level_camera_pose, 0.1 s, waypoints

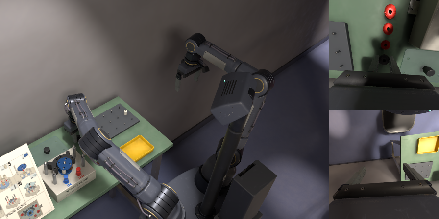R 253 1223 1399, 0 100 0, -74 0 -67, 110. L -210 1452 1223, 1 100 0, -70 0 -71, 28. Base. Camera 1479, 9 71 70, 99 -12 0
R563806600500600500426500433110 L448863556501600500430500429028 B500500500

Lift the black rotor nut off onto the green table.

L448866556500600500429500430000
